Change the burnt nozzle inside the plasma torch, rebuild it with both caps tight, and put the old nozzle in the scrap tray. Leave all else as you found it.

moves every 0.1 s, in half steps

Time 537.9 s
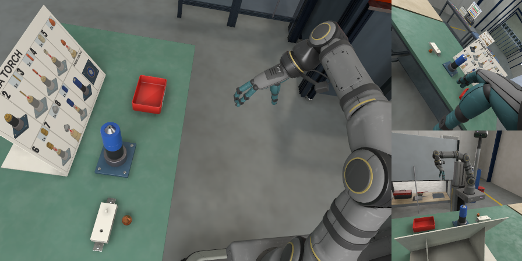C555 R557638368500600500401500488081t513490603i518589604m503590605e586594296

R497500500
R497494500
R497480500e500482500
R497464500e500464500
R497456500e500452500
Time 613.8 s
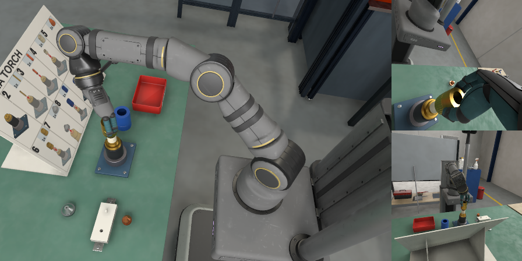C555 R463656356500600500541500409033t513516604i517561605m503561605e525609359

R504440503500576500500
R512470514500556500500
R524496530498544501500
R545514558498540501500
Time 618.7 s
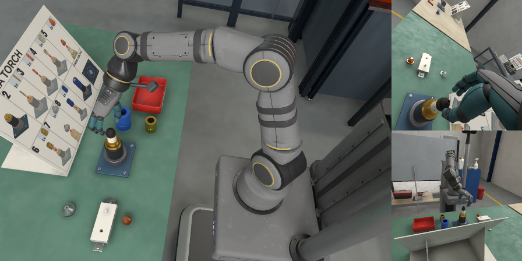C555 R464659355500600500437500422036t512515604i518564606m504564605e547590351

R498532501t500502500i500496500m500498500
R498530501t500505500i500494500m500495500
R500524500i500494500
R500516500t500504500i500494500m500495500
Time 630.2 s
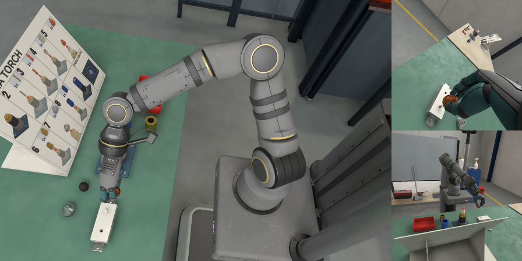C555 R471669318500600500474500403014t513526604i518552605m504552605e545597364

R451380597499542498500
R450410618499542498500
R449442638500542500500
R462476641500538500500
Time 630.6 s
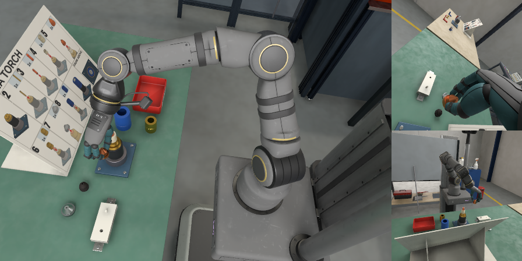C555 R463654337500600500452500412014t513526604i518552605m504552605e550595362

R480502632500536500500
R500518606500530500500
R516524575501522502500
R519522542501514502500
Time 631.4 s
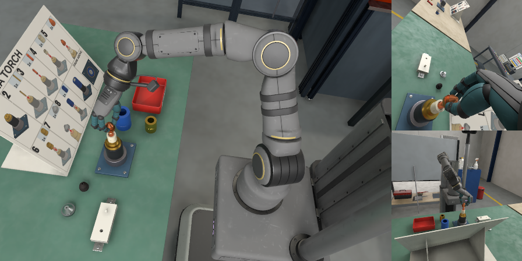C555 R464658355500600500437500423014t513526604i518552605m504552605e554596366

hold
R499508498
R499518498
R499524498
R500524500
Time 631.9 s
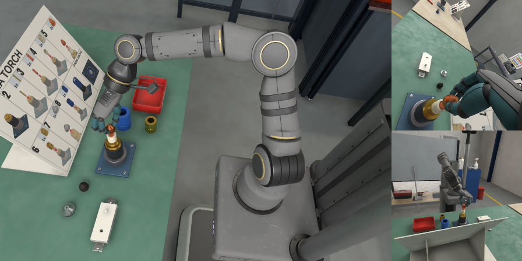C555 R464660355500600500436500423014t513526604i518552605m504552605e553596366

R500522500
R500520500
R500516500t502512497
R500514500
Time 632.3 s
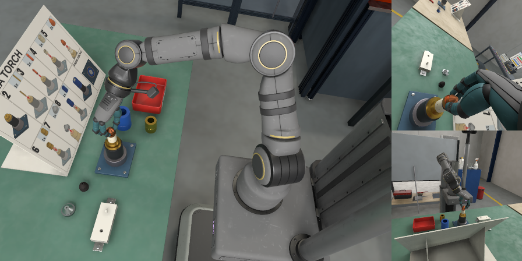C555 R464664355500600500437500423014t513526604i518552605m504552605e553597367

R500510500
hold
hold
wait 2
R498502501500496500500t501506499i500496499m500498500
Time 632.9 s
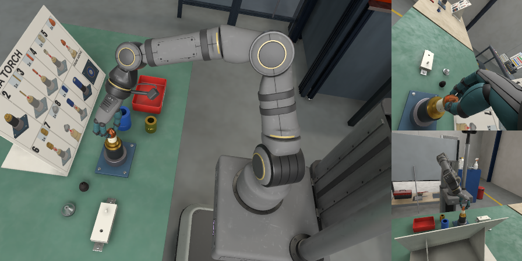C555 R464665355500600500437500423013t514525605i518552605m504551605e553597367

R498502501500492500500t500501500i500500501m500499500
R500502500500490500500t500499500i500501500m500501500
R500500500500492500500t500501500i500500499m500500499
R500488500t500500499i500500499m500501500
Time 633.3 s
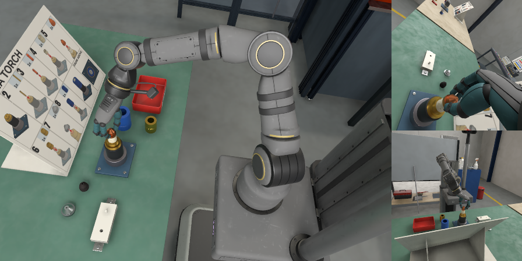C555 R464665355500600500440500420016t514524605i518553606m504552605e552598368

R500470500500500500500t500499499i500501499m500502500
R504448507500506500500t500493499i500508500m500508500
R513436516500508500500t499487500i500515500m500515500
R530444541500508500500t499484500i500517500m500517500
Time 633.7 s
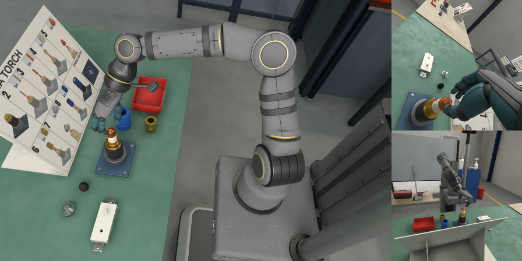C555 R464659356500600500439500421029t513518604i518560605m503559605e554596366

R550464567
R569484591499504498500t500494500
R579502601499504498500e554504517
R573530595e547512526
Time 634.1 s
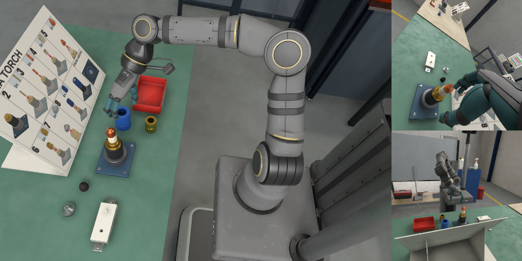C555 R474654369500600500436500423052t513507604i518571605m503571605e561594366

R561562579
R548598563500502500500
R539624550500504500500
R533630542
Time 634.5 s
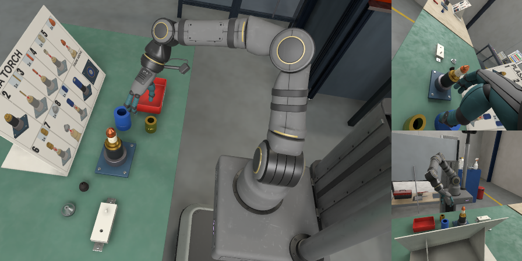C555 R483668381500600500435500424052t513507605i518572605m503571605e566599372

R526620534
R519594524502502499500
R514568518
R509538509
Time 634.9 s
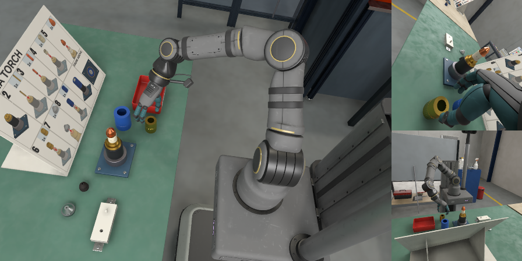C555 R487685385500600500434500425052t513507605i518572605m503571605e566605379

hold
hold
hold
hold
R500510500
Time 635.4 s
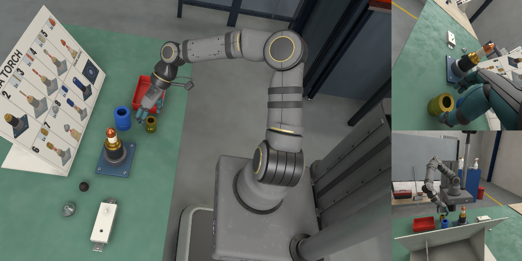C555 R487687386500600500434500425052t513507605i518572605m503571605e566606379

R499522498
R499534498
R499538498t500504500i500496500m500498500
R501536497t500506500i500494500m500495500
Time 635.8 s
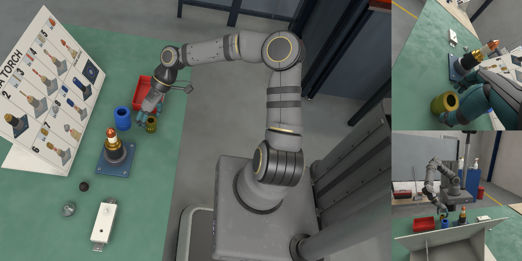C555 R487691386500600500434500425051t513507605i518571605m503571605e566607381

R502530499
Rt500505500i500495500m500495500
Rt500504500i500495500m500495500
Rt500504500i500495500
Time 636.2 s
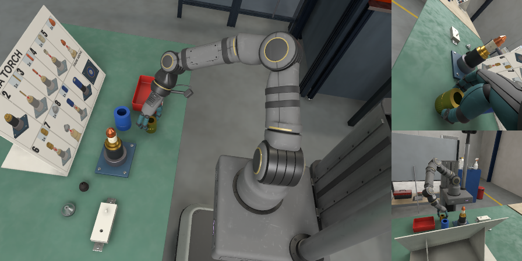C555 R488695386500600500434500425038t513514605i518564605m504565605e565609382

Rt500504500i500496500m500496500
Rt500499500i500501500m500496500
Rt500503500i500498500m500499500
Rt500510498i500494499m500498499
Rt501514497i500492498m500498499
Ri500493499m500497499
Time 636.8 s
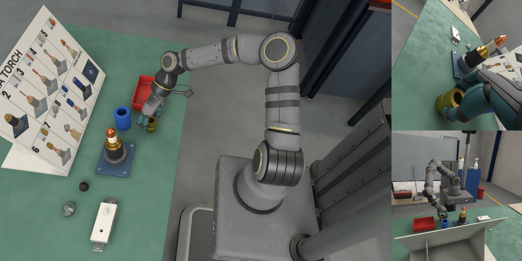C555 R488695386500600500434500425033t513516604i518562605m503563605e565609382

Rt501513498i499492499m500495499
Ri499491499
hold
R497494499t501514497
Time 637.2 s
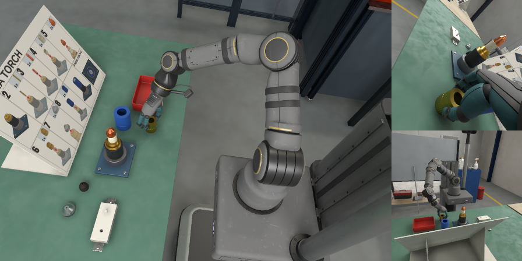C555 R488695386500600500434500425033t513516605i518562605m503562605e565609382

R497482499500496500500
R497464499500484500500i500491498
R496446497500464500500t501515497i500490498
R494436492500440500500m501495499
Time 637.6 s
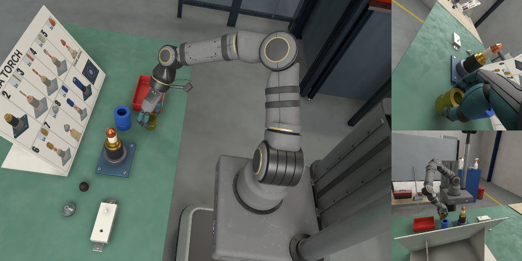C555 R487689385500600500443500418033t513517604i518562605m503562605e565608381

R489434488500416500500t501517496i499489497m501494498
R484424481500408500500i499488497
R477406473499414498500
R471386465499434498500
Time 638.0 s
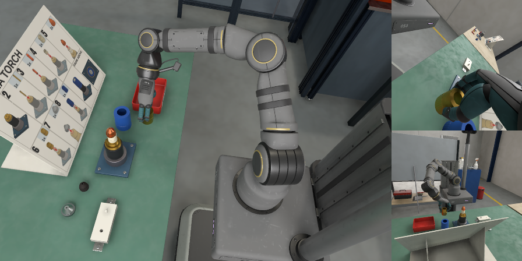C555 R485676382500600500488500401033t513516604i518561605m504562605e557610382

R468372460499456498500
R463370454500474500500
R457376446500482500500
R446400433500486500500
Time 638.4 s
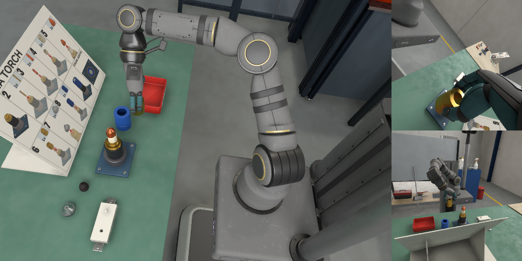C555 R479655375500600500505500400033t513516604i518561605m504562605e549607377

R434430419499488498500
R428462411499488498500
R431488414500490500500
R444506430500492500500
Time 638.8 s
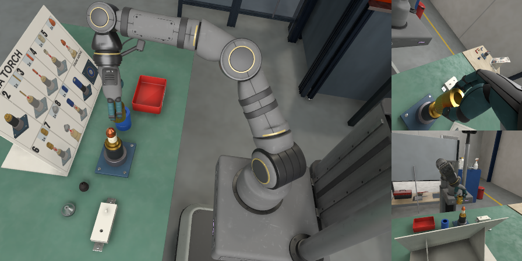C555 R468649361500600500511500401033t513516604i518561605m504562605e539608371

R461518450500494500500
R477520472
R488514486
hold
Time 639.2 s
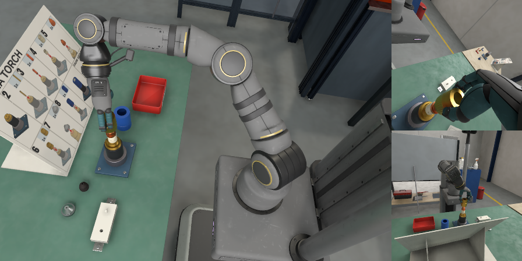C555 R464652356501600500513500401033t513516604i518561605m504562605e534610369

hold
hold
hold
R500504500499494503500t502518496m500494499
R500508500499488503500
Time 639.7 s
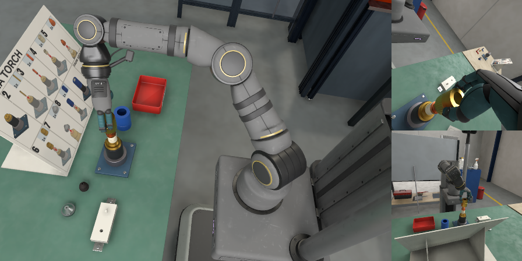C555 R464653355500600500515500401033t513517604i518561605m504562605e534610369

R501518502498476501500
R501526502500466500500
R501536502500454500500
R500544500500446500500
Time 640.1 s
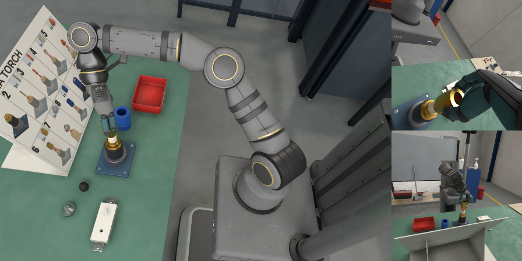C555 R464657356500600500534500406032t513516604i518561605m503562605e530613369

R500544500500444500500
R500542500500448500500
R500534500502456499500
R500528500502466499500
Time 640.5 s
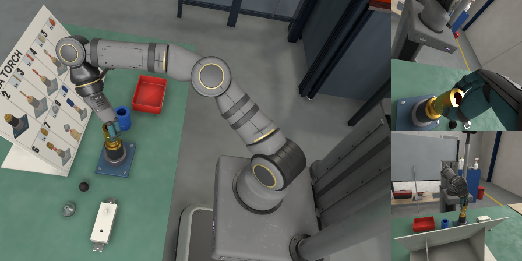C555 R464664356500600499559500419032t513516604i518561605m503562605e524619367

R500524500500474500500
R500522500500480500500
R501520502501484502500
R500516500501486502500
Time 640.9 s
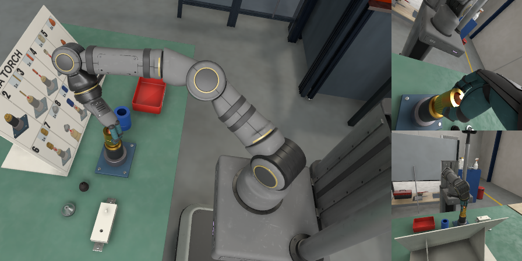C555 R464668356500600500568500427032t513516604i518561605m503562605e521621365

R500510500
hold
R500502500500498500500
hold
hold
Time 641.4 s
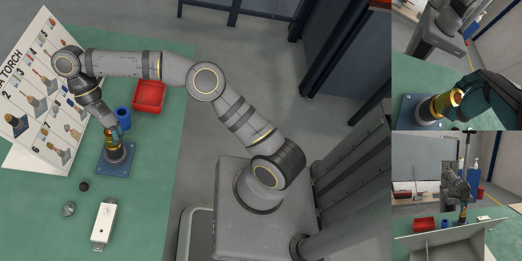C555 R464669356499600500571500429032t513516604i518561605m503562605e521622365

hold
R500502500500534500500e522498525
R500502500500570500500
R500500500500612500500
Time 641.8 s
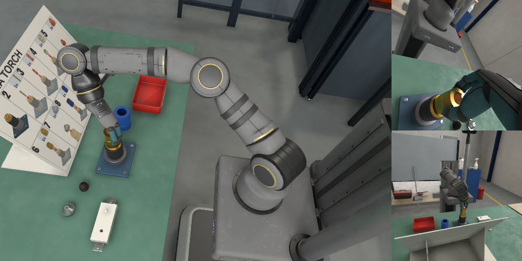C555 R464669356499600500554501416032t513516604i518561605m504562605e523621368

R500500500500636500500
R500500500497652499500
R499500498497658499500
R499500498497662499500
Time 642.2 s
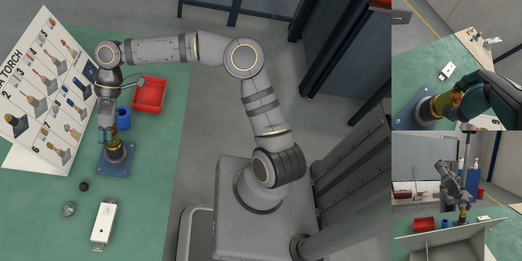C555 R464669355500600501475501403032t513516605i518561605m504562605e541609374

R499500498498662501500
R499502498498662501500
R500502500498656501500
R500504500498638501500
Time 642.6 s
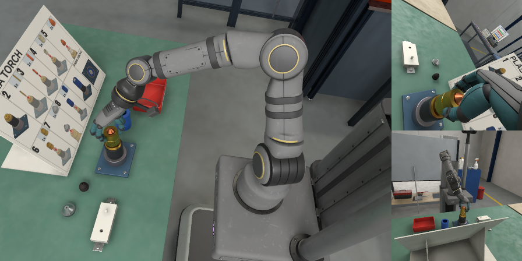C555 R464669355501600500408501460032t512516605i518561605m503562605e556592360

R499504503500616500500
R499502503500600500500
R501502502500590500500
R500500500501584502500
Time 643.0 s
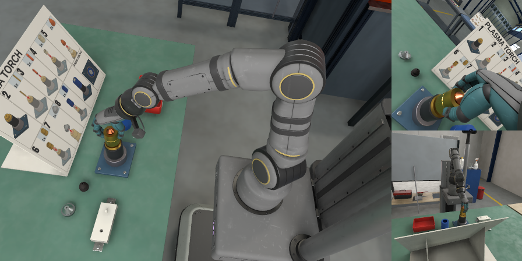C555 R463669355501600500401501516032t512517604i518561605m503562605e556584340

R500500500501580502500t504517496m500494498
R500500500500580500500
R498502501500590500500
R499502503502612499500e456510489
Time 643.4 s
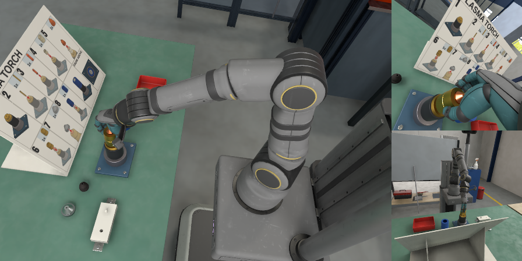C555 R463669355500600498420502559032t513517604i518562605m503563605e555584335

R497500504504634500500
R497500504504648500500
R497500504504656500500
R499500503504658498500
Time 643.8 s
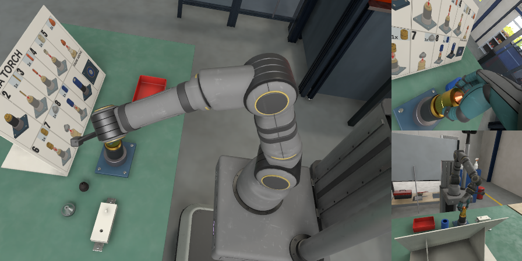C555 R463669355499600498489502599032t514517604i518561605m503562605e543588334

R499502503503660496500
R501502502501660497500
R501502502500654496500
R501500502500638496500
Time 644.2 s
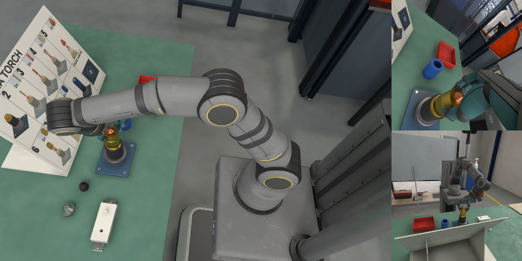C555 R463669356498600499570502572032t514517604i518561605m503562605e525600335

R501502502500598496500t501511498i499493499m501496499
R500502500501526497500t500502500i500499500m500499500e484520508
R500502500502452499500t500499500i500501500m500501500
R500500500500394500500t501499500i500501500m500501500
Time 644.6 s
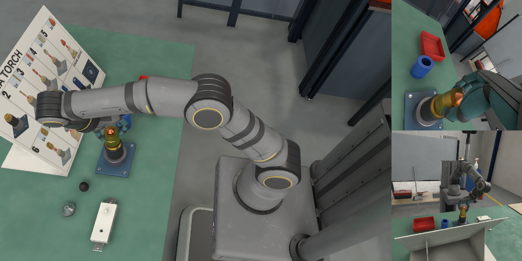C555 R463669356499600500578501563035t514515605i518563605m503563605e520605336

R499500498500362500500t500498500i500502500m500502500
R501498497502348499500t500498500i500502500m500503500
R503498496502342499500t499494500i500506500m500506500
R504498498502340499500
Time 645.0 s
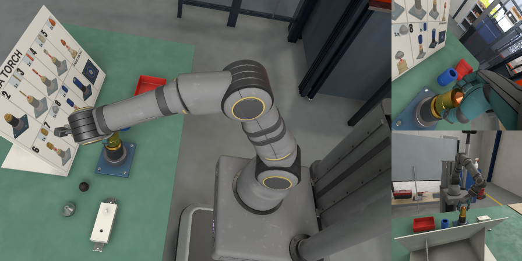C555 R463670356499600499505501600043t514511605i518567605m503567605e534592334

R504498498502342499500t499496500
R502498499502350499500
R502500499500360500500
R501498502501380502500
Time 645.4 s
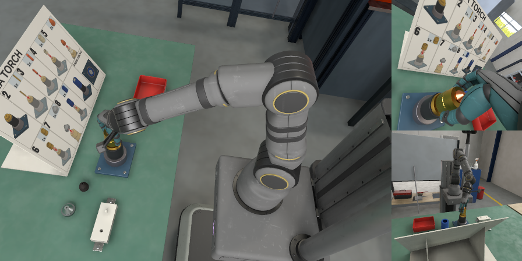C555 R464670355501600499429502570048t513509605i518569605m503570605e551585333

R501498502499402503500
R497496504500418504500
R497496504499426503500
R496498506501426502500e507502535
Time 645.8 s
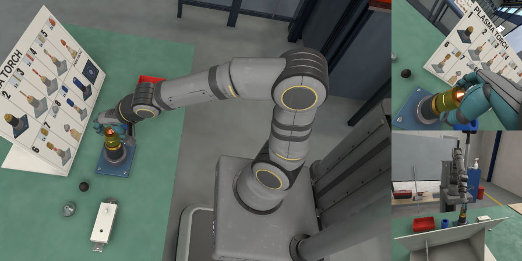C555 R464670355501600499406501534048t513509605i518569605m503570605e556584334

R496498506501424502500
R496498505501420502500
R496496500499418503500
R497496499499400503500
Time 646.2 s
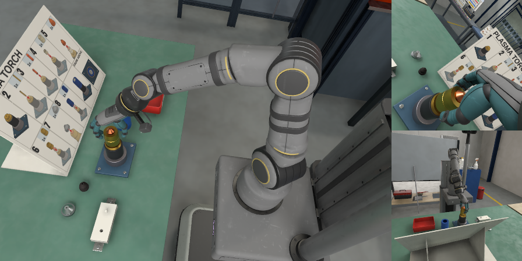C555 R464670355501600501401501486048t513509605i518569605m503570605e556585343

R497496499496376502500
R496496502498356501500
R497498504498346501500
R500502504499342503500
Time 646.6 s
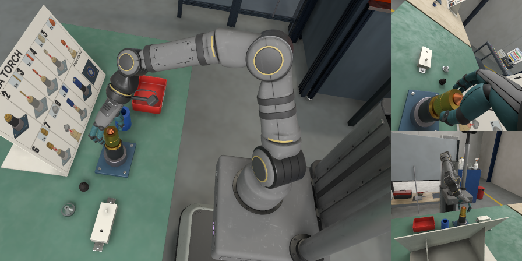C555 R463669355499600500441500419048t513509605i518569605m503570605e550594361

R502504504500340500500
R502506504502340499500
R502506504502342499500t500502500i500499500m500499500
R502506504503354496500t500506500i500495500m500495500
